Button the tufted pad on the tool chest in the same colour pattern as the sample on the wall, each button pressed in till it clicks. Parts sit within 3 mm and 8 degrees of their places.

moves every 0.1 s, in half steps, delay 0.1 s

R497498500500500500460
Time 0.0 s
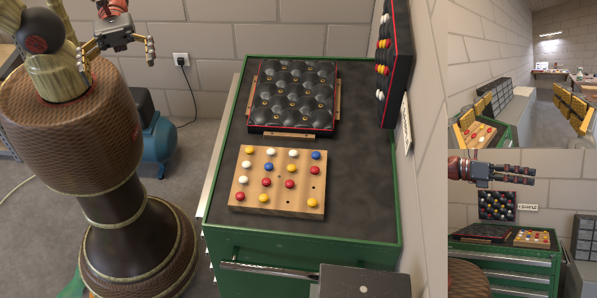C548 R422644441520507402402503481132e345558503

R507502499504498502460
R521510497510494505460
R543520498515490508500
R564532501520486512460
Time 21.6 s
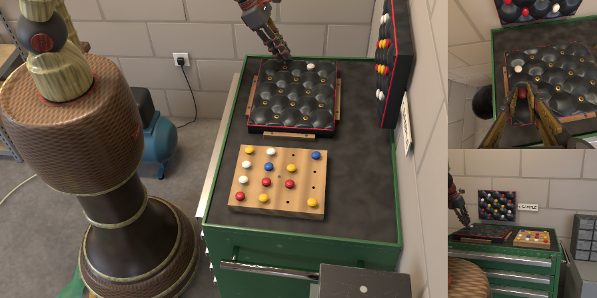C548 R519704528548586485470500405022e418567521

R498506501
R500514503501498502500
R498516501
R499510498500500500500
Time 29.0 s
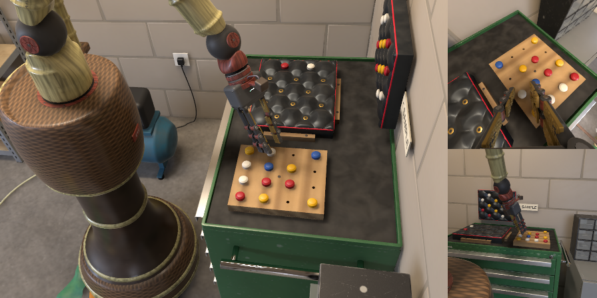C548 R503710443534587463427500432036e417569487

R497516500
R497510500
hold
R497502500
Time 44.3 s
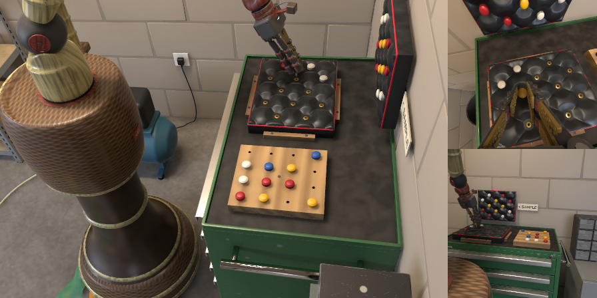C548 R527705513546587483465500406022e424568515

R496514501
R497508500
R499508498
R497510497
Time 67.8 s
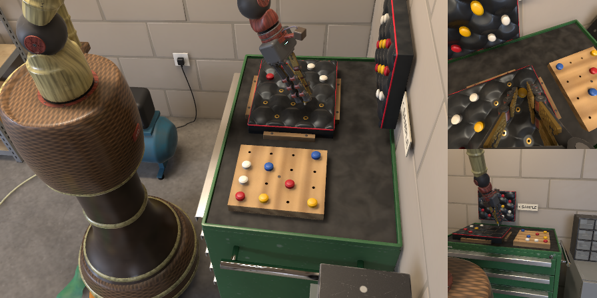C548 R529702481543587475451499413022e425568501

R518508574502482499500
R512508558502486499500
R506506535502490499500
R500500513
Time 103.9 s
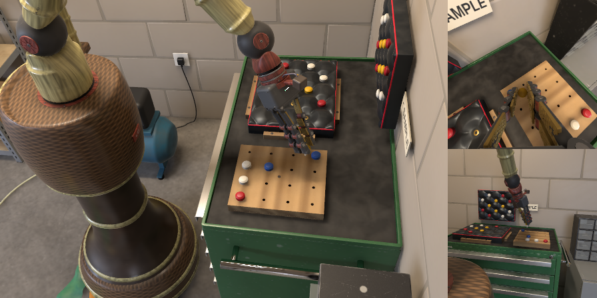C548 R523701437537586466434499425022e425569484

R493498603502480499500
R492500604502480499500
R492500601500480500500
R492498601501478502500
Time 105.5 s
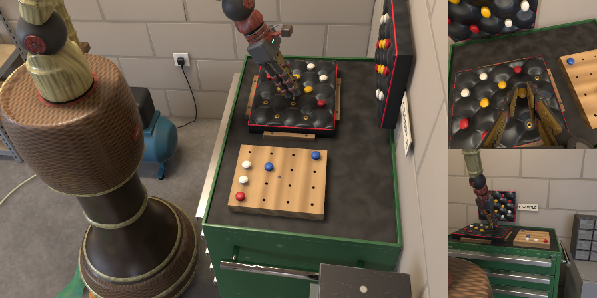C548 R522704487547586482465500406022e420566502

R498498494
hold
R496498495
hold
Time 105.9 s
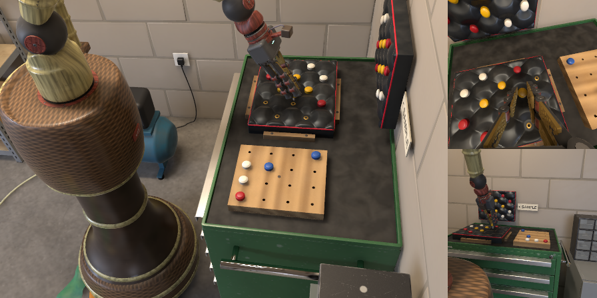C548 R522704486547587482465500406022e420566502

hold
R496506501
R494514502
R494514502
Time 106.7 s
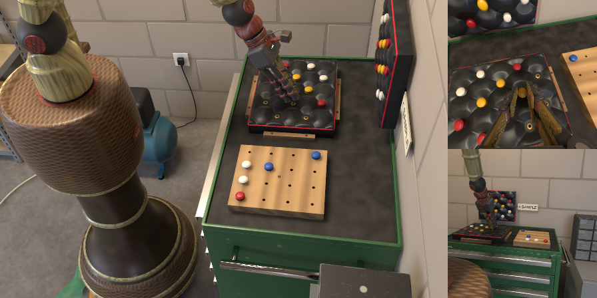C548 R521709487547587482465500406022e421568502

hold
hold
hold
R496510498
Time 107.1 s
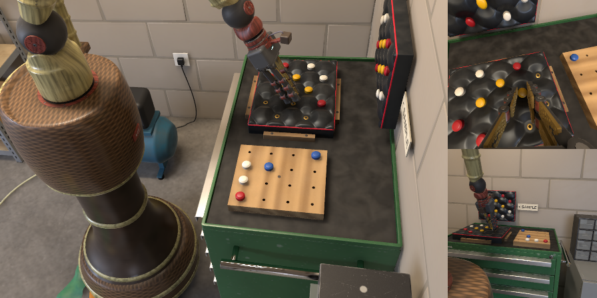C548 R521709487547587482465500406022e422569502

R497518497500500500510
R499514498500500500508
hold
hold
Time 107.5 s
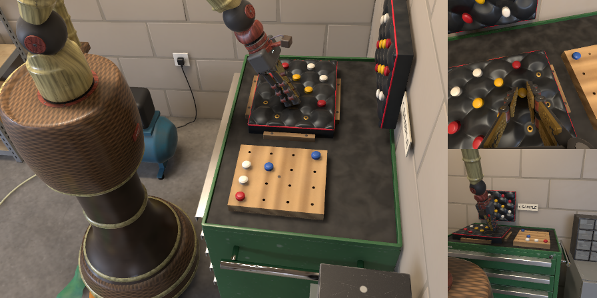C548 R522712487547587482465500406023e423571502

R496498498
hold
R496494498
R499480498
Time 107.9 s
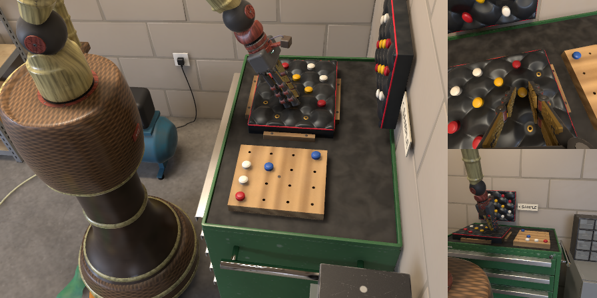C548 R521712487547587482465500406030e423571502

R504466499500500500484
R513470500
R518486500
R513498500
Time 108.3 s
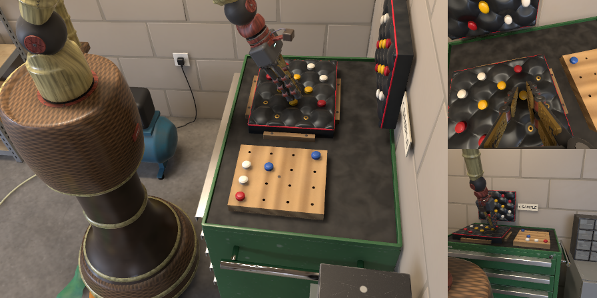C548 R523707487547587482465500406016e422568502

hold
R499496498
R496494498502500499486
hold
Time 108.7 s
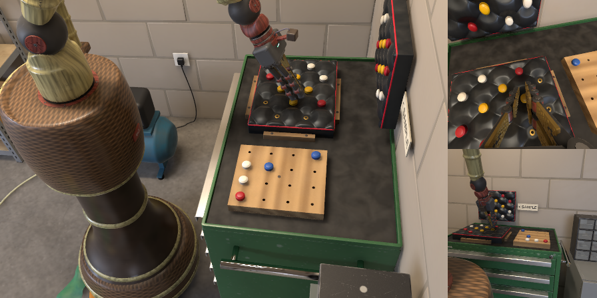C548 R525707487547587482465500406014e424569502

hold
R499498498
hold
hold
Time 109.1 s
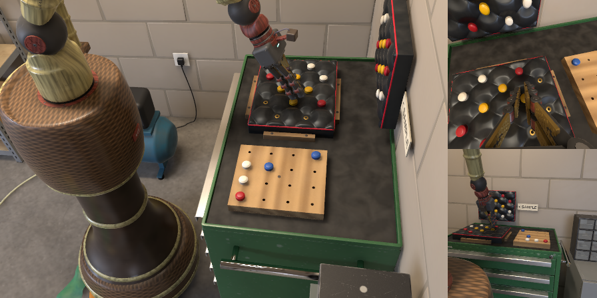C548 R525708487547587483465500406006e424569502

hold
hold
hold
R497506500
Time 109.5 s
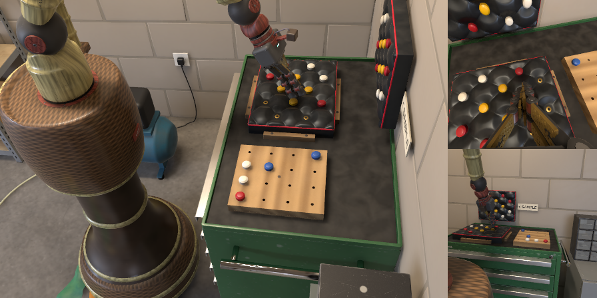C548 R525707487547587483465500406000e424568502

R497516500
R499522498
R497522497
R499530498
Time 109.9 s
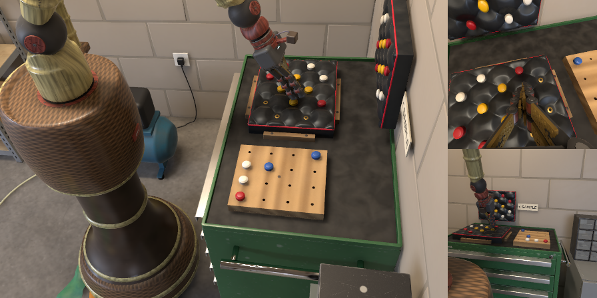C548 R525709487547586482465500406000e425570502

R500538497
R500538497
hold
hold
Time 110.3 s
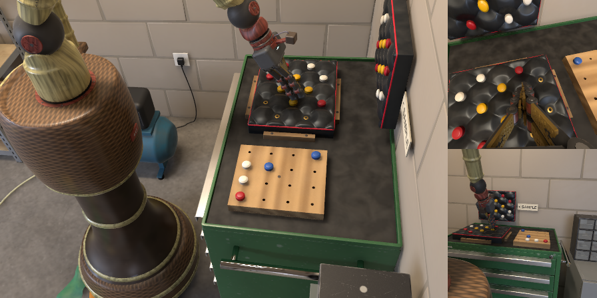C548 R525710487547586482465500406000e426572502

R499508498
R495482494501502502536
R481468474502506499500
R463460450500512497500
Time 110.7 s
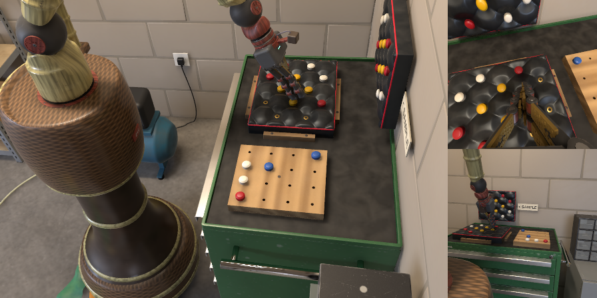C548 R526709486545587482464499407000e426570502

R440466430502520499500
R434476417502524499500
R436490410501526502500
R439498410500526503500
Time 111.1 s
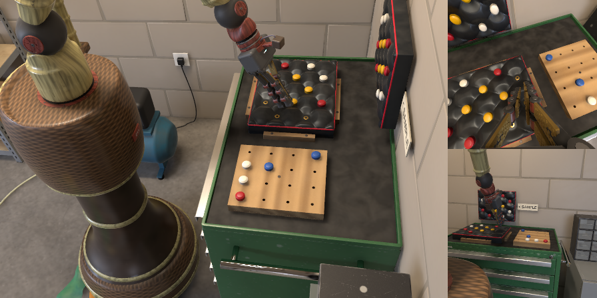C548 R514703472544587476451501413012e417564498

R440500412500526503500
R439500413500526503500
R438502411500526503500
R436506413501526502500
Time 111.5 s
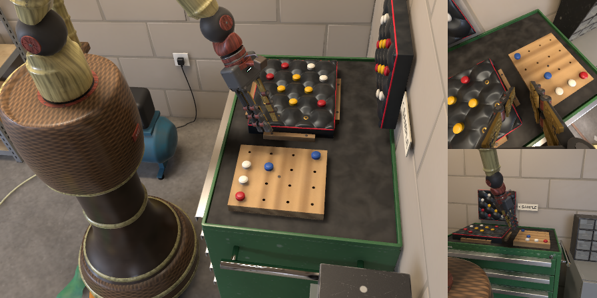C548 R501703454537588470436501423036e411562492

R439514416500524500500
R444516422498524501500
R455514438500522503500
R468510456500516503500
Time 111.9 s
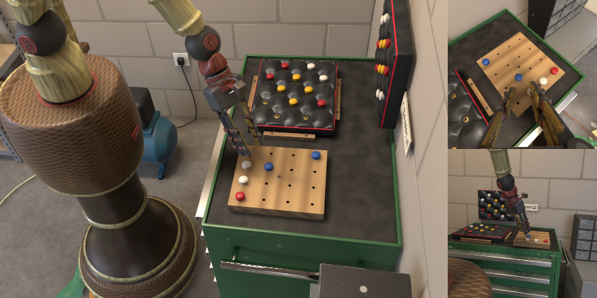C548 R489707437531588464424501436036e408563485

R483506477498508501500
hold
hold
hold
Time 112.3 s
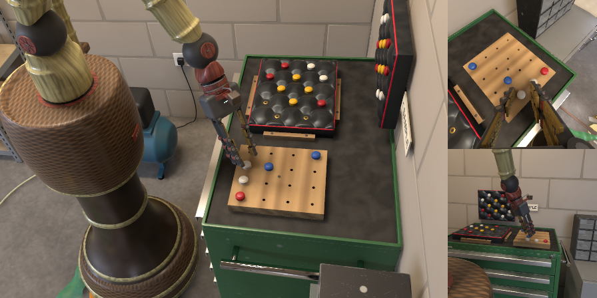C548 R486708433528588463420500440036e408564483

hold
hold
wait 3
R497510505
R499524508
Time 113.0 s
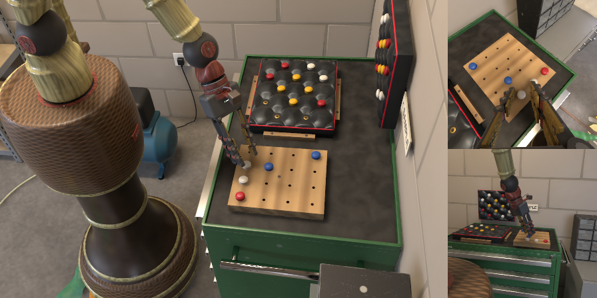C548 R486708433528588462420500440036e408565483

R499530508
R500524503
R496516501
R497510500
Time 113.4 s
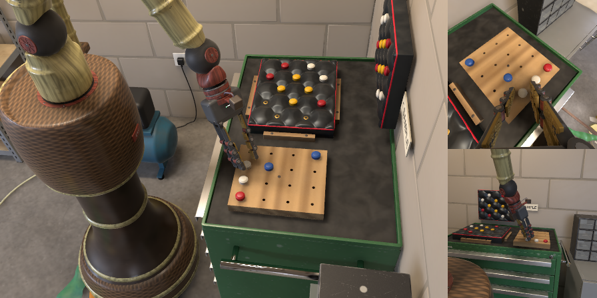C548 R487714434528588462420500440036e410568483

hold
hold
hold
R498500501500502500464
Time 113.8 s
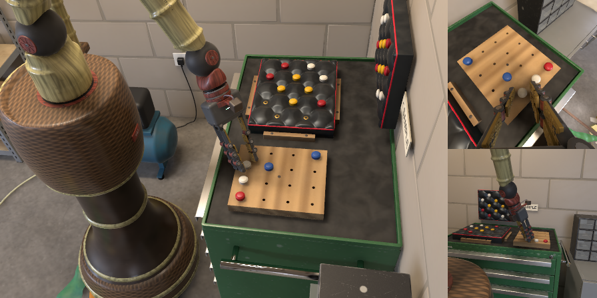C548 R486715434528588462420500440036e411569483

Re518494493
R497500500502500499500
hold
hold
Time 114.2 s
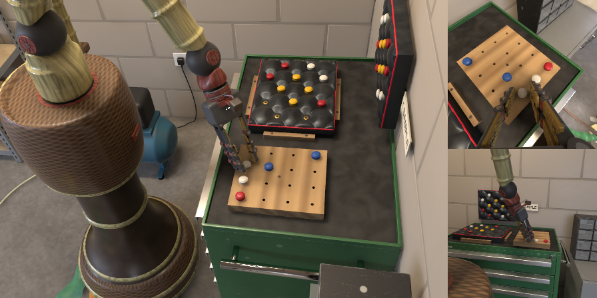C548 R486715434528588462420500440035e411569482

hold
R500500503
hold
hold
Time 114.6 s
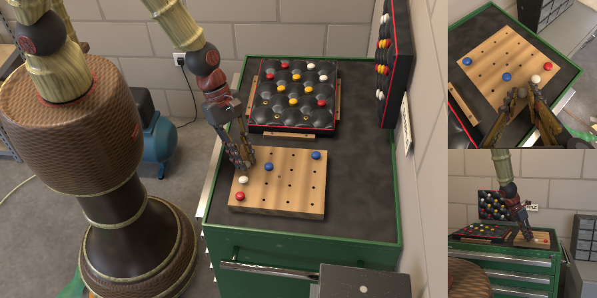C548 R486715434528588462420500440022e411569482

hold
R498492501
R498480501
R497464500
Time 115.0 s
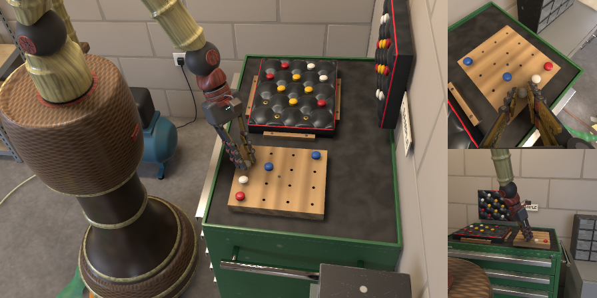C548 R487714434528588463420500440022e411569482

R496454501
R500450513500496500500
R508454538500488500500
R516464565500480500500
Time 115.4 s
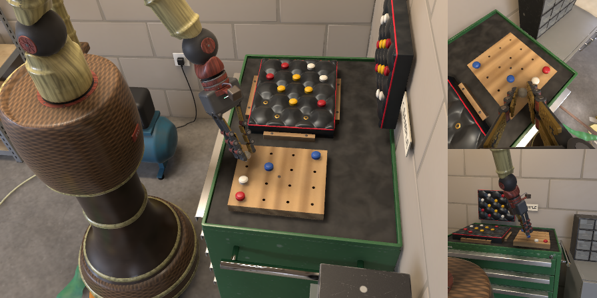C548 R487706436529588463421500438022e408563484

R522476591500474500500
R527488609500472500500
R528494613500470500500
R527498611500470500500
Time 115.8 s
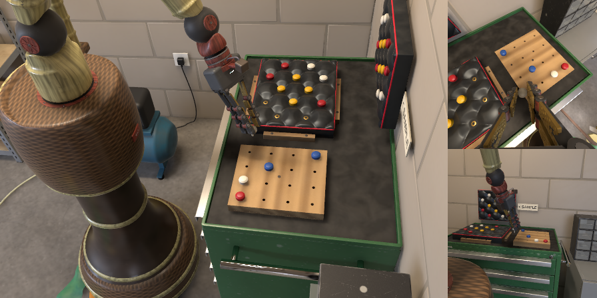C548 R492701455535588468434499425022e405559491

R525500610503470500500
R524504608503470500500
R524508603503468500500
R520510588502472499500
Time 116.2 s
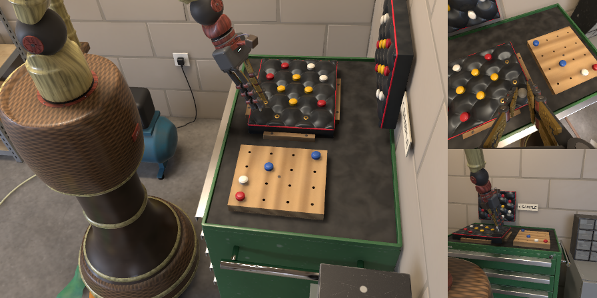C548 R499702480541588478454499411022e407559501

R515510566502478499500
R507508539502486499500
R502502514503492500500
R498498501
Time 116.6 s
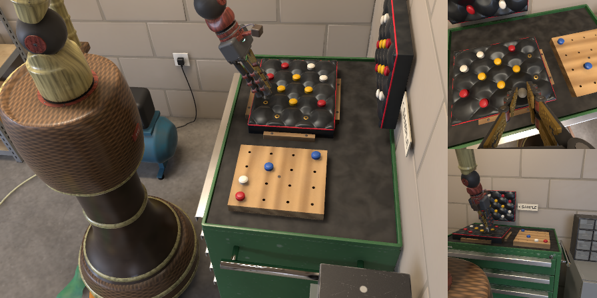C548 R502704490544588482464499407022e409560503

hold
hold
hold
hold
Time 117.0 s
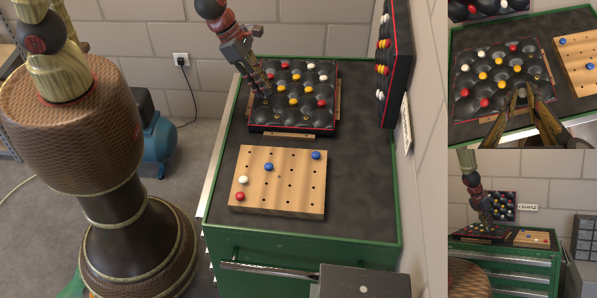C548 R502704490544588484465500406022e409560503

hold
R496496495
hold
hold
R497498500
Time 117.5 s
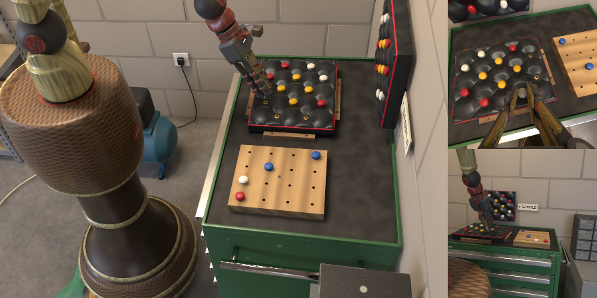C548 R502704490544588484465500406022e409560503

R497500500
R497506500
R496512501
R496514501
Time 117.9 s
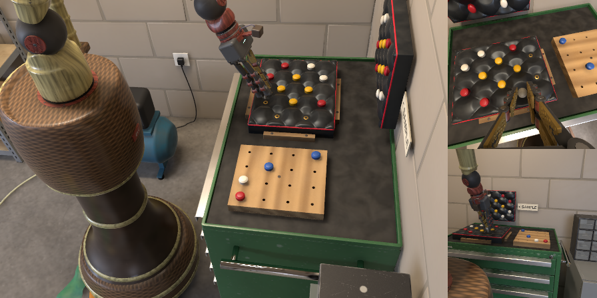C548 R502705490544588483465500406022e409560503

R497510500500500497500
R496510498
R496510498
hold
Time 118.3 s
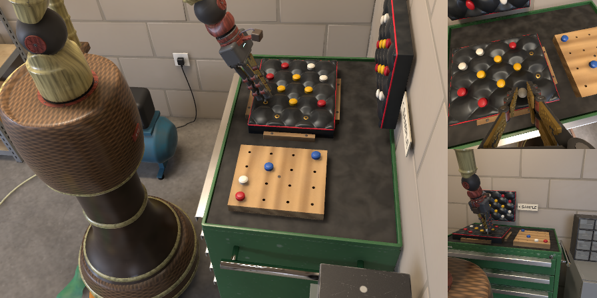C548 R502708491544588483465500406022e409563503

R499502498
hold
hold
R496506498500500500500
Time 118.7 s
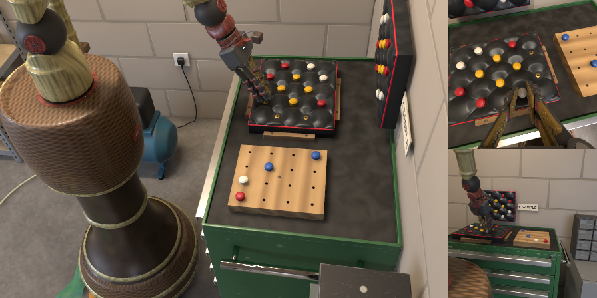C548 R502709491544588483465500406022e410564503

R496516498500500500510
R497514500500500500508
hold
hold
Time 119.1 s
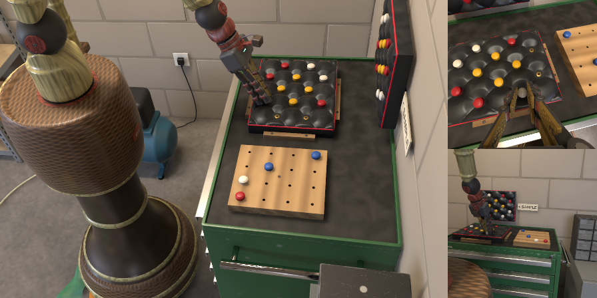C548 R502712491544588483465500406022e411566503

hold
hold
R497494497
R500480497
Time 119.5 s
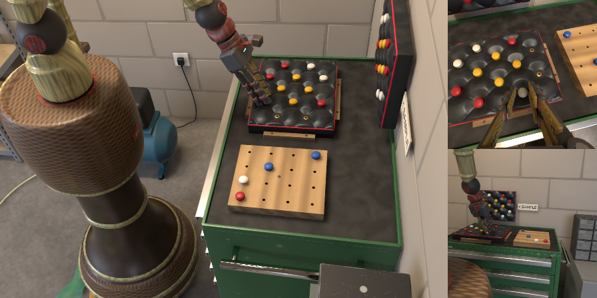C548 R502712491544588483465500406030e411566503

R503468497500500500484
R513472500
R518486500
R514496498
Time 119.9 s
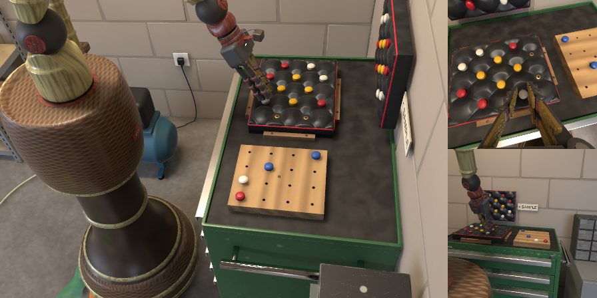C548 R503707491544588483465500406020e411563503

hold
hold
R494496500502500499486
hold
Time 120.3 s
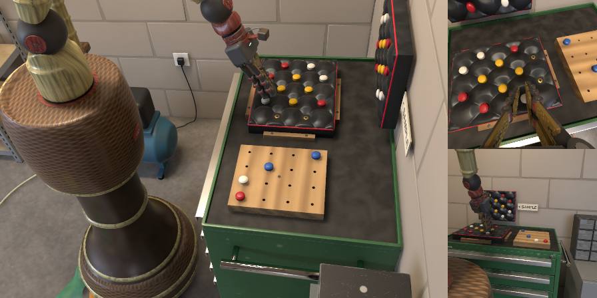C548 R506707491544588483465500406014e412563503

R499498498500500500500
R499498498
hold
hold
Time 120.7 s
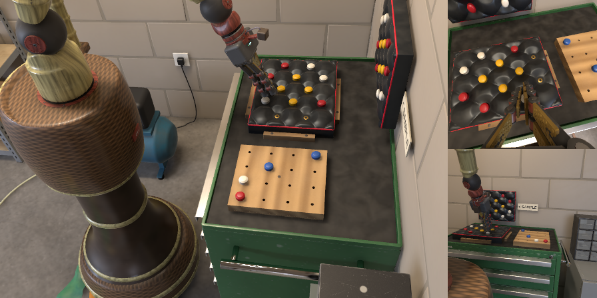C548 R506707491544588483465500406000e413563503

R496498498
R496506498
R497516497
R499520498
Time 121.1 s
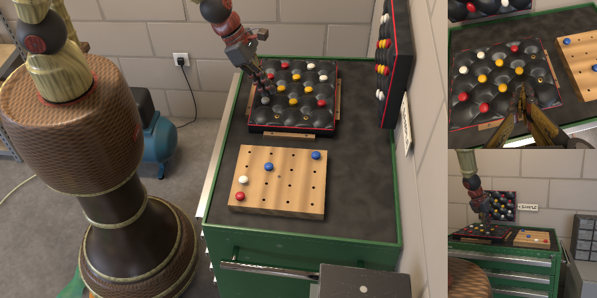C548 R505708491544588483465500406000e413563503

R500520497
R499526498
R502532499
R502532499
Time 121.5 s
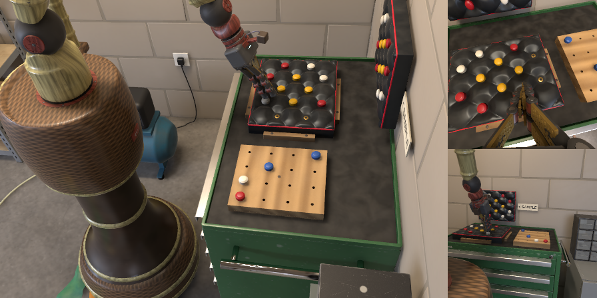C548 R505710491545588483465500406000e414565503

hold
hold
R499504498
R498478494502502499536
